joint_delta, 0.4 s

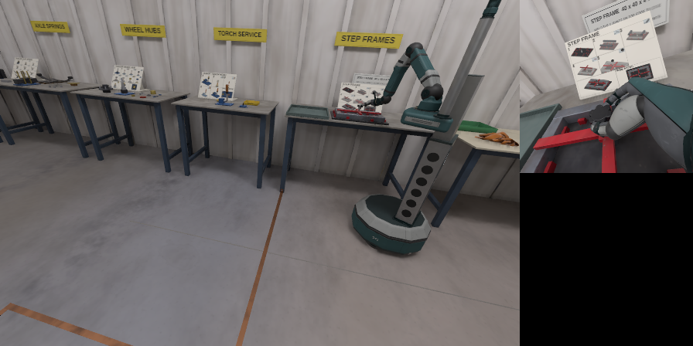R joints 29 39 130 -53 71, 570 -235 962, 83 19 -52, 22 -98 -2, 20, tips 18 22 124, 18 71 125, 6 45 63. Torso joints 675. Base. Camera -210 1831 1313, 61 -63 -48, -70 -71 5

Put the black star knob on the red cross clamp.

R501520495485500485t503529491i502471491m500500500 B500500500
